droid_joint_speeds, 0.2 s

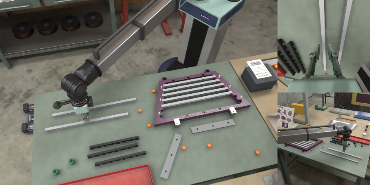R joints -7 88 238 236 0 -88 40, 978 107 60, 0 0 -100, -55 -84 0, 24. Torso joints 680. Base. Camera 1166 628 965, -40 -40 -82, -70 71 -1

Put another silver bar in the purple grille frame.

[0.00, 0.00, 0.001, 0.001, 0.00, 0.00, 0.00, 0.75, 0.000, 0.000, 0.000, 0.00]
